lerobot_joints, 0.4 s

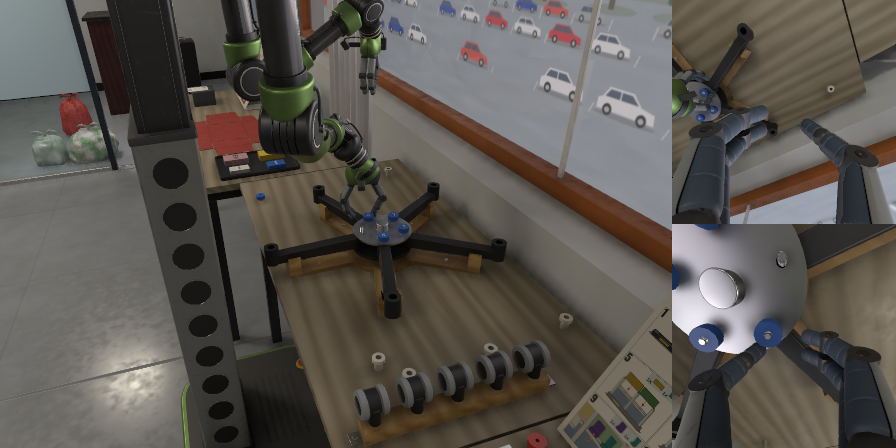R joints -59 1 74 -42 -70 -89, 336 72 95, 0 2 -100, -95 32 0, 39, tips 0 -29 146, 12 27 146, -12 27 147. L joints 4 -3 124 -30 -93 -138, 451 301 362, 0 0 -100, 58 81 0, 36, tips 0 27 146, 12 -26 146, -12 -26 147. Torso joints 797. Base. Camera -85 -1026 740, 26 83 -50, 95 -32 -3
{"right_j1.pos": -59.0, "right_j2.pos": 0.6, "right_j3.pos": 74.3, "right_j4.pos": -41.7, "right_j5.pos": -69.6, "right_j6.pos": -88.8, "right_grip.pos": 31, "right_thumb_x.pos": 0.0, "right_thumb_y.pos": -28.8, "right_thumb_z.pos": 145.8, "right_index_x.pos": 11.5, "right_index_y.pos": 27.1, "right_index_z.pos": 146.3, "right_middle_x.pos": -11.5, "right_middle_y.pos": 26.9, "right_middle_z.pos": 146.9, "left_j1.pos": 3.9, "left_j2.pos": -3.4, "left_j3.pos": 124.4, "left_j4.pos": -29.8, "left_j5.pos": -92.5, "left_j6.pos": -138.5, "left_grip.pos": 28, "left_thumb_x.pos": 0.0, "left_thumb_y.pos": 27.1, "left_thumb_z.pos": 145.5, "left_index_x.pos": 11.5, "left_index_y.pos": -25.5, "left_index_z.pos": 146.2, "left_middle_x.pos": -11.5, "left_middle_y.pos": -26.1, "left_middle_z.pos": 146.8, "t1.pos": 796.7, "forward.pos": 0.0, "left.pos": 0.0, "turn_left.pos": 0.0}

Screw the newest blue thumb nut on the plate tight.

{"right_j1.pos": -56.1, "right_j2.pos": -1.4, "right_j3.pos": 76.9, "right_j4.pos": -41.5, "right_j5.pos": -68.3, "right_j6.pos": -91.4, "right_grip.pos": 31, "right_thumb_x.pos": 0.0, "right_thumb_y.pos": -28.7, "right_thumb_z.pos": 145.8, "right_index_x.pos": 11.5, "right_index_y.pos": 27.2, "right_index_z.pos": 146.2, "right_middle_x.pos": -11.5, "right_middle_y.pos": 27.9, "right_middle_z.pos": 146.9, "left_j1.pos": 3.9, "left_j2.pos": -3.4, "left_j3.pos": 124.4, "left_j4.pos": -29.7, "left_j5.pos": -92.5, "left_j6.pos": -138.5, "left_grip.pos": 29, "left_thumb_x.pos": 0.0, "left_thumb_y.pos": 27.9, "left_thumb_z.pos": 145.0, "left_index_x.pos": 11.5, "left_index_y.pos": -25.9, "left_index_z.pos": 146.3, "left_middle_x.pos": -11.5, "left_middle_y.pos": -26.0, "left_middle_z.pos": 146.8, "t1.pos": 796.7, "forward.pos": 0.0, "left.pos": -0.1, "turn_left.pos": 0.0}
